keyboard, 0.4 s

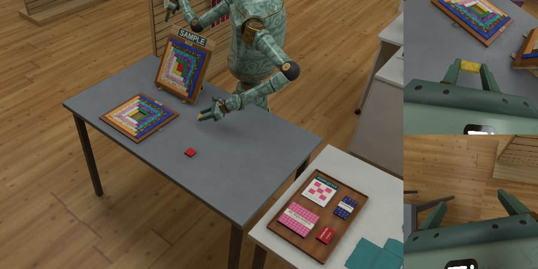R -214 1158 2496, -34 93 16, 36 -3 93, 110. L 4 1243 1523, -83 53 17, 16 -6 99, 42. Base. Camera 1313, 0 67 74, 100 0 0

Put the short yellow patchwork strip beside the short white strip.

L> a31 q7 x9
